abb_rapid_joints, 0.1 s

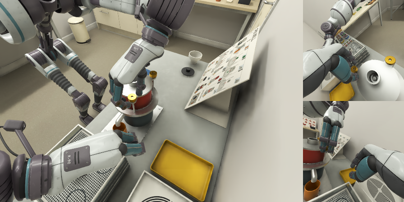R joints -39 115 70 83 153 -41 -52, 857 -358 179, 15 46 -87, 69 58 43, 15, tips 21 40 153, 30 76 154, 6 75 154. L joints 123 4 -67 64 103 -83 -45, 786 -226 218, 0 0 -100, 25 97 0, 35, tips 21 -31 153, 34 -86 155, 9 -86 154. Torso joints 286. Base. Camera 978 -442 540, -31 55 -77, 86 50 1
T_ROB_R: MoveAbsJ [-39.2,115.1,69.7,82.8,152.8,-40.7,-51.5], vmax, fine, tool0;
T_ROB_R: g_MoveTo 14.7;
T_ROB_R: Set_thumb [21.4,40.3,153.4];
T_ROB_R: Set_index [29.7,75.6,154.2];
T_ROB_R: Set_middle [6.0,75.3,154.1];
T_ROB_L: MoveAbsJ [123.0,4.1,-66.7,63.9,103.4,-83.3,-44.6], vmax, fine, tool0;
T_ROB_L: g_MoveTo 34.5;
T_ROB_L: Set_thumb [21.2,-31.0,153.3];
T_ROB_L: Set_index [33.8,-85.9,154.9];
T_ROB_L: Set_middle [9.1,-85.9,154.3];
Set_torso [286.0];
Set_base [0.0,0.0,0.0];

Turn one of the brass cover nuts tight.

T_ROB_R: MoveAbsJ [-39.2,115.1,69.7,82.7,152.9,-40.7,-51.6], vmax, fine, tool0;
T_ROB_R: g_MoveTo 14.8;
T_ROB_R: Set_thumb [21.6,40.3,153.4];
T_ROB_R: Set_index [29.7,75.5,153.9];
T_ROB_R: Set_middle [6.0,75.6,154.4];
T_ROB_L: MoveAbsJ [123.3,9.1,-69.6,74.8,93.9,-73.1,-18.8], vmax, fine, tool0;
T_ROB_L: g_MoveTo 35.7;
T_ROB_L: Set_thumb [21.3,-29.7,153.3];
T_ROB_L: Set_index [33.8,-85.8,154.9];
T_ROB_L: Set_middle [9.1,-86.0,154.3];
Set_base [0.1,0.0,0.0];
